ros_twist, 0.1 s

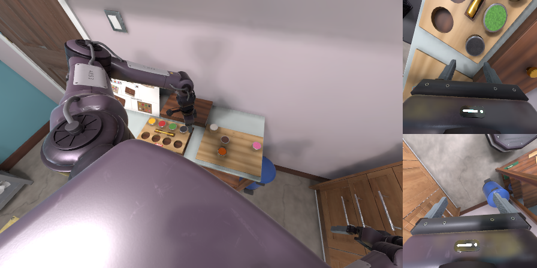R 395 -429 104, 0 0 -100, 0 100 0, 110. L 403 385 89, 0 0 -100, 60 80 0, 65. Base. Head 40 58. Camera 107 45 725, 40 34 -85, 64 -77 0

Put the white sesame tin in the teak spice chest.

right_twist: {linear: {x: -0.001, y: -0.003, z: -0.001}, angular: {x: 0.00, y: 0.00, z: 0.00}}
right_gripper: {position: 0.110}
left_twist: {linear: {x: 0.166, y: -0.162, z: -0.008}, angular: {x: 0.00, y: 0.00, z: 0.65}}
left_gripper: {position: 0.065}
cmd_vel: {linear: {x: 0.000, y: 0.000}, angular: {z: 0.00}}
head: {pan: 0.00, tilt: 0.00}
